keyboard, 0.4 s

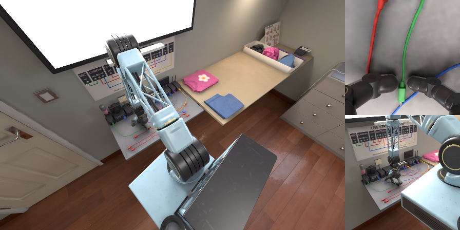R -257 991 588, -1 100 1, -76 -1 65, 13, tips 0 -19 157, 30 125 157, 0 17 160, -30 125 157. Base. Camera 994, 0 81 59, 100 0 0

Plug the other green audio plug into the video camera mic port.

> r1 x10 thumb 0 5 0 middle 0 -5 0
